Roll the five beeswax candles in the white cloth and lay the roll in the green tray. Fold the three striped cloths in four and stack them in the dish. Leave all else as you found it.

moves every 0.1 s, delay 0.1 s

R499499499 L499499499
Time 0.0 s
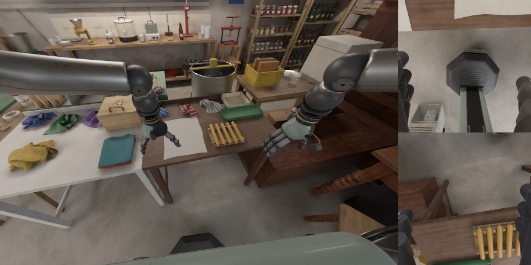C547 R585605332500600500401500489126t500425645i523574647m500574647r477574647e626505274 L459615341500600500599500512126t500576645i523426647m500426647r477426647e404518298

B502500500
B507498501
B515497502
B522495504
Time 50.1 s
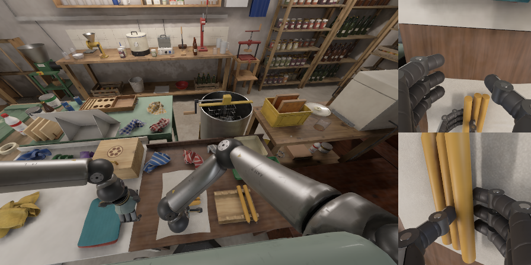C547 R479694302495589545511545411019t500482645i523518647m500518647r477518646e530591313 L428669293500600500489500599049t500534645i523467647m500467647r477467647e370558273

R501501499501500501500
Re504504499
R501499499500500500500e500499500
hold
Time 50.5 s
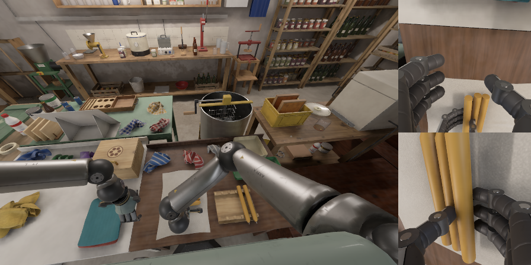C547 R479695302494589545510546412019t500482645i523518647m500518647r477518646e531593312 L428670293500600500489500599049t500534645i523467647m500467647r477467647e370558274

hold
hold
hold
hold
Rt500508497r500496499
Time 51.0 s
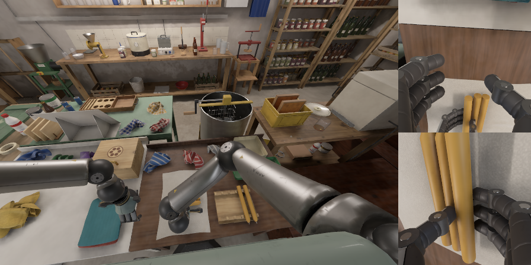C547 R479695302494589545510545412019t500482645i523518647m500518647r477518646e531593312 L428670293500600500489500599049t500534645i523467647m500467647r477467647e370558274

Rt500503499i500498499m500498499r500498499
Rt500499500i500501500m500501500r500501500
hold
Rt500499500i500501500m500501500r500501500
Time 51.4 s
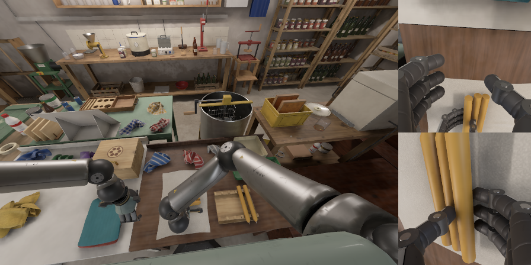C547 R479695302494589545511545412021t500480645i523519647m500519647r477519646e531593312 L428670293500600500489500599049t500534645i523467647m500467647r477467647e370558274

Rt500499500i500501500m500501500r500501500
Rt500498500i500502500m500503500r500502500
Rt500496500i500503500m500503500r500503500
Rt500497500i500503500r500502500
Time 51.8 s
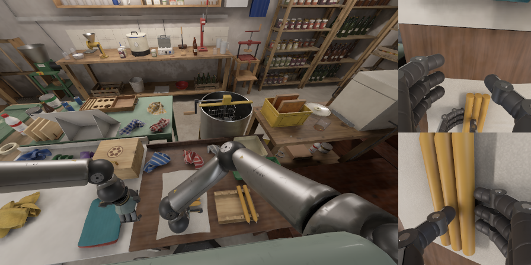C547 R479695302494589545510545412025t500479645i523521647m500521647r477521647e531593312 L428670293500600500489500599049t500534645i523467647m500467647r477467647e370558274

hold
Rt500499500
Rt500499500
hold
Rr500501500
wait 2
R501494498i500499500r500499500
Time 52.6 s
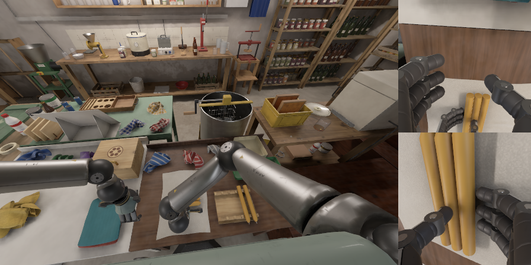C547 R479695302494589545510545412029t500476645i523523647m500522647r477523647e531593312 L428670293500600500489500599049t500534645i523467647m500467647r477467647e370558274

R501487497r500499500
R502480497
R506476497499503501500e496485506
R516481498498508501500e496478510
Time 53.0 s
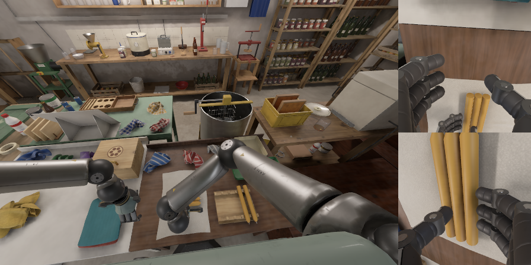C547 R480687301494589545509545411029t500476645i523522647m500522647r477522647e530589314 L428670293500600500489500599049t500534645i523467647m500467647r477467647e370558274

R525488501497513502500e499476510
R529493503496516502500e504475512
R531497504496517502500e510481511
R531498503496516502500e512482510
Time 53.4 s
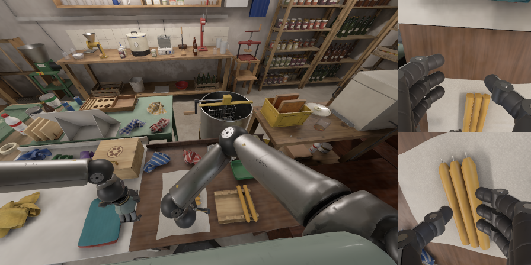C547 R492684303501591540487540409029t500476645i523522647m500522647r477522647e532579319 L428670293500600500489500599049t500534645i523467647m500467647r477467647e370558274

R530497503496516502500e516485510
R529497503496516502500e524491510
R529498503496516503500e530495509
R530498503496516502500
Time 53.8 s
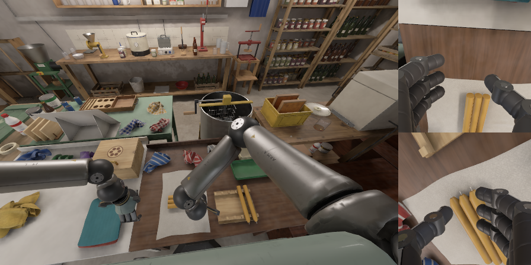C547 R505683304507594534464534413029t500476645i523522647m500522647r477522647e542574323 L428670293500600500489500599049t500534645i523467647m500467647r477467647e370558273

R530498503496516502500
R530497503496516503500
R530497503496516503500
R530498503496516502500
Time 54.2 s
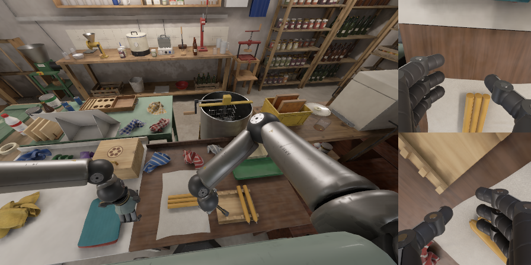C547 R518682306510596525442527423029t500476645i523522647m500522647r477522647e558573326 L428670293500600500489500599049t500534645i523467647m500467647r477467647e370558273

R530498503495516502500e544500498
R530498503496516502500
R531498503496516502500
R530498503496516503500
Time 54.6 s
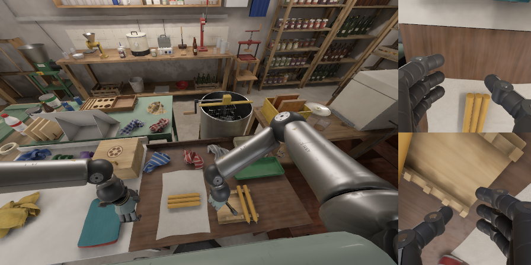C547 R531682308513598516424520438029t500476645i523522647m500522647r477522647e576571325 L428669293500600500489500599049t500534645i523467647m500467647r477467647e369558273

R530498503496516503500
R529498503496516502500
R529498502496516502500
R529499501498517501500
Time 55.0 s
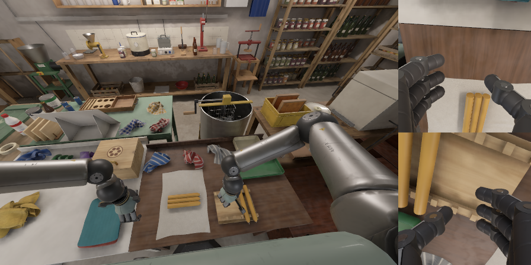C547 R543681309512599507410514458029t500476645i523522647m500522647r477522647e594568320 L428669293500600500489500599049t500534645i523467647m500467647r477467647e369558273

R527500498499516501500e526494488
R526501496499517500500e524496488
R524503495500516499500e522506485
R520511495500513499500e519513485
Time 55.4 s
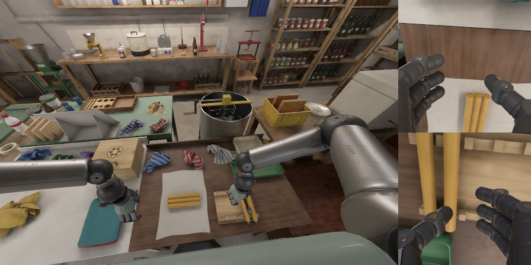C547 R555682309513599502403513481029t500476645i523522647m500522647r477522647e606568314 L428670293500600500489500599049t500534645i523467647m500467647r477467647e369558273

R514516496500509499500e511515489
R508516497501505499500e503512495
R503513499501502500500
R500507499
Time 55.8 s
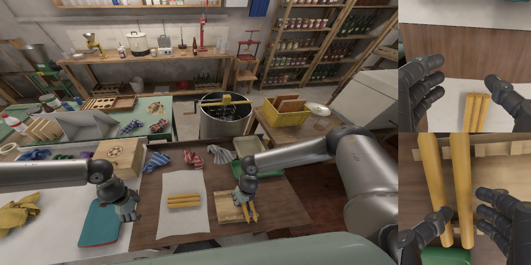C547 R559689308514599502401514490029t500476645i523522647m500522647r477522647e608573311 L428669293500600500489500599049t500534645i523467647m500467647r477467647e369558273

hold
hold
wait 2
R500500499
R500501499
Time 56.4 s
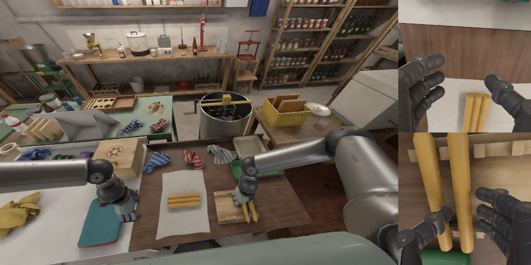C547 R559689308514599502401514490029t500476645i523522647m500522647r477522647e608574311 L428669293500600500489500599049t500534645i523467647m500467647r477467647e369558273

R500502499
R500503499
R500504499
R500505499
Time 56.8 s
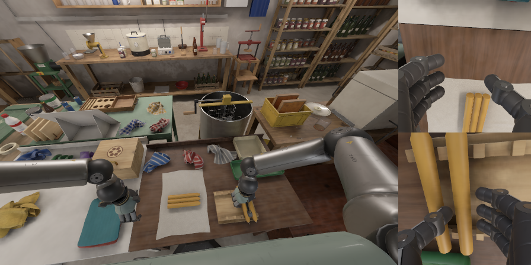C547 R559691308514599502401514490029t500476645i523522647m500522647r477522647e608575311 L428669293500600500489500599049t500534645i523467647m500467647r477467647e369558273

R500505499
R501504499
R501503499
R500502499
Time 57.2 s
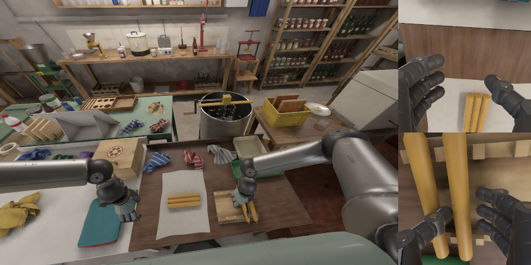C547 R559693308514599502401514490029t500476645i523522647m500522647r477522647e608576311 L428669293500600500489500599049t500534645i523467647m500467647r477467647e369558273

hold
R500501499
hold
hold
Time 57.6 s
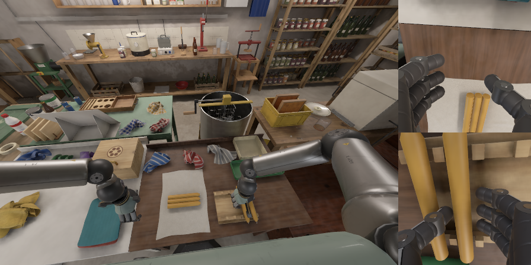C547 R558693308514599502401514490029t500476645i523522647m500522647r477522647e607576311 L428669293500600500489500599049t500534645i523467647m500467647r477467647e369558273

hold
R502499498499501500500t500503500i500496500m500496500r500497500
R504498498t500505500i500494500m500494500r500495500
hold
Rt500504500i500494500m500494500r500495500
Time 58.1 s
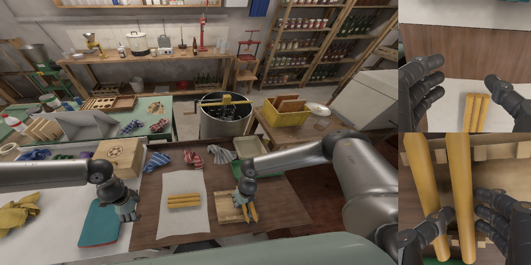C547 R559693307514599501401514491021t500480645i523518647m500518647r477519647e608576310 L428669293500600500489500599049t500534645i523467647m500467647r477467647e369558273

Rt500501500i500498500m500499500r500499500
Rt500504499i500497499m500497499r500498499
Rt500509497i500495498m500496498r500496498
Rt500511496i500494497m500494498r500495498
Rm500495498
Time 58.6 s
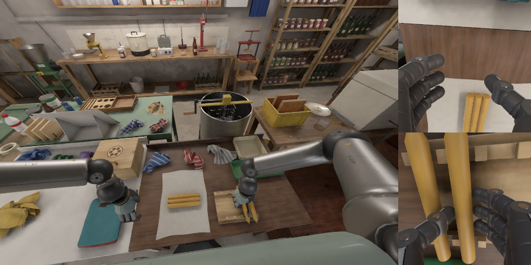C547 R559693307514599501401514491020t500480645i523517647m500517647r477517646e608576310 L428669293500600500489500599049t500534645i523467647m500467647r477467647e369558273

Rt500512496i500493498m500494498r500494499
Rt500511496
hold
Rr500494498
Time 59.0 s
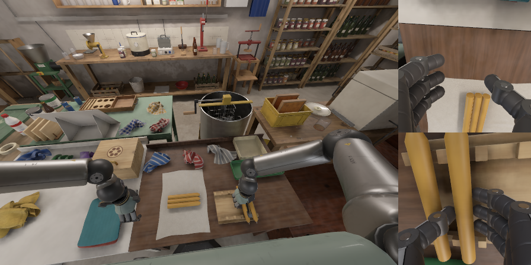C547 R559693307514599501401514491019t500481645i523517647m500517647r477517647e608576310 L428669293500600500489500599049t500534645i523467647m500467647r477467647e369558273

R500494500
R500488500501499500500
R495483500501498500500
R489480500500495500500
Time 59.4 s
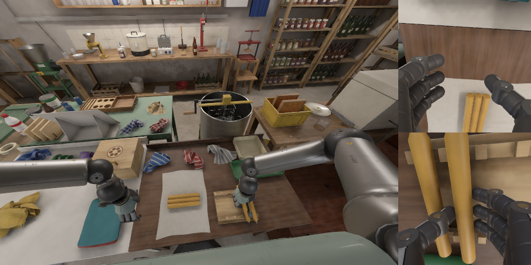C547 R559690308514599501401514490019t500481645i523517647m500517647r477517647e609574310 L428669293500600500489500599049t500534645i523467647m500467647r477467647e369558273

R478483500500490500500e481494514
R470489500500486501500e473497517
R466493499499485501500
R465494500499484501500
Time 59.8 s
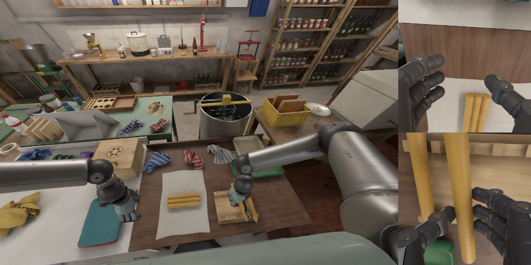C547 R549684308512599503404513474019t500481645i523517647m500517647r477517647e599572317 L428670293500600500489500599049t500534645i523467647m500467647r477467647e369558273

R465494500500484501500
R466495500500484501500
R468496500500484501500
R469497500499484501500e470498510
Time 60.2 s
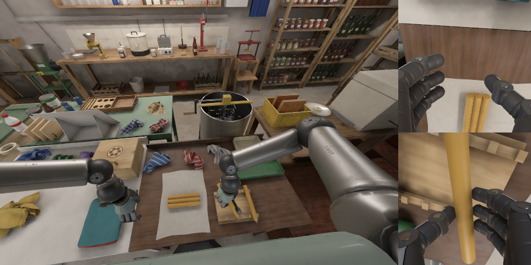C547 R533682308510599506413512451019t500481645i523517647m500517647r477517647e585574322 L428670293500600500489500599049t500534645i523467647m500467647r477467647e369558273

R471498501499484501500
R473499502499484501500
R474499501499483501500
R474499502499483501500
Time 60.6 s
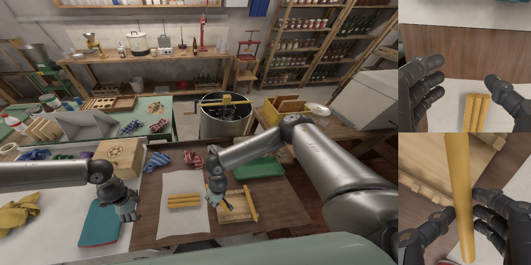C547 R520681309508600506428510431019t500481645i523517647m500517647r477517647e574573325 L428670293500600500489500599049t500534645i523467647m500467647r477467647e369558273

R474499502499483501500
R475499502499484500500
R475500502499484500500
R475500502499484501500
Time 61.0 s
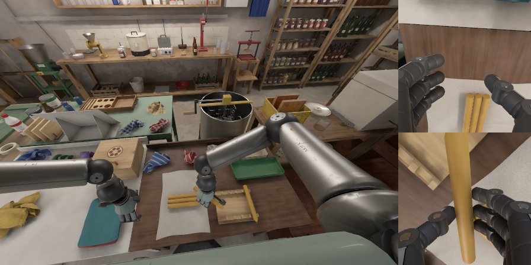C547 R508681310506600506448508415019t500481645i523517647m500517647r477517647e563573326 L428669293500600500489500599049t500534645i523467647m500467647r477467647e369558273

R475499501499484501500
R475499502500483501500e476494501
R475499502500483501500e476495500
R475499502499484501500e477496499
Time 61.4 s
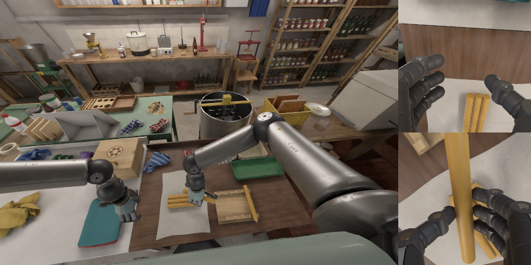C547 R497681310503600506472507404019t500481645i523517647m500517647r477517647e553572326 L428670293500600500489500599049t500534645i523467647m500467647r477467647e369558273

R475499501499484501500e478498498
R475499502499483501500
R474501502499483500500
R476503502499485500500
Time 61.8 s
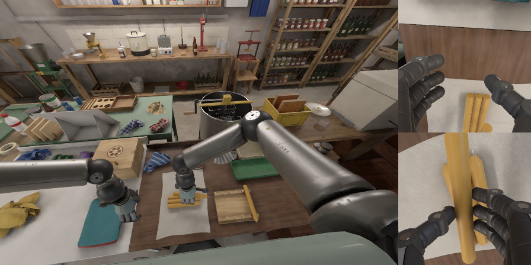C547 R485681311501600505497505400019t500481645i523517647m500517647r477517647e543571325 L428669293500600500489500599049t500534645i523467647m500467647r477467647e370558273

R483511500500489501500
R491518500500493501500
R497518500
R500512500
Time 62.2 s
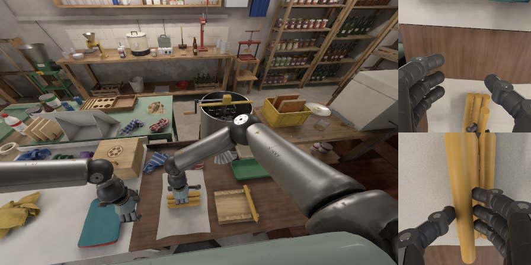C547 R478687312500600504512504401019t500481645i523517647m500517647r477517647e538575322 L428669293500600500489500599049t500534645i523467647m500467647r477467647e370558273

R501506499
hold
hold
hold
